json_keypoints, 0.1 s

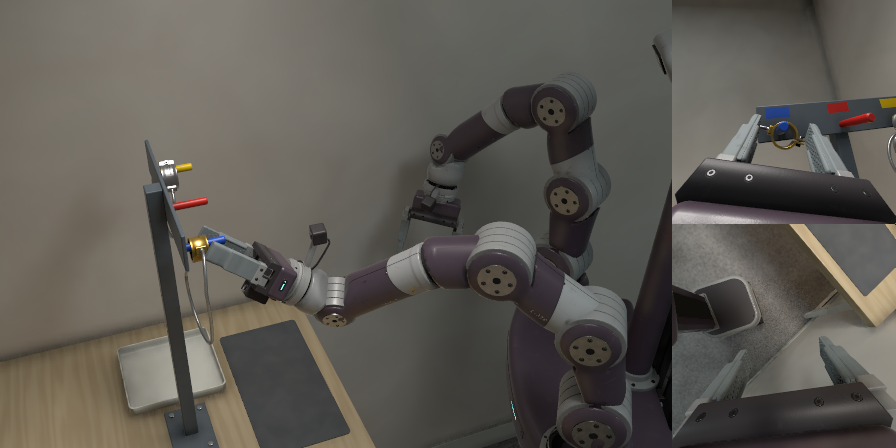R 309 -284 181, 16 24 -96, 98 -15 13, 94. L 636 150 494, 79 20 59, 42 -87 -26, 62. Base. Camera 380 1029 1154, 7 -82 -57, -100 -9 0
{"right": {"points": [289.5, -313.0, 296.0, 252.8, -275.3, 174.0, 364.6, -292.0, 188.5]}, "left": {"points": [542.0, 125.9, 423.8, 653.5, 114.1, 483.3, 619.0, 185.7, 505.0]}, "base": [0.0, 0.0, 0.000]}

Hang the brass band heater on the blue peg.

{"right": {"points": [289.2, -313.1, 296.1, 252.6, -275.4, 174.1, 364.4, -292.1, 188.7]}, "left": {"points": [521.1, 116.1, 423.4, 632.4, 104.3, 483.1, 597.9, 175.9, 504.8]}, "base": [0.0, -0.1, 0.000]}
